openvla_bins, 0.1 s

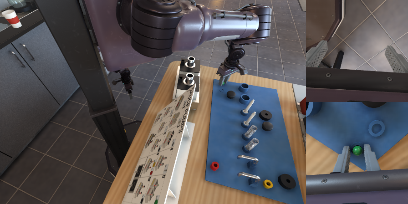R 400 -112 936, 4 62 78, -88 39 -27, 26. L -185 -74 1261, 3 62 78, -36 -72 59, 110. Base. Camera 1478, -3 -62 -78

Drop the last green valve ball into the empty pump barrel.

128 128 128 128 128 128 32 128 128 128 128 128 128 255 128 128 128
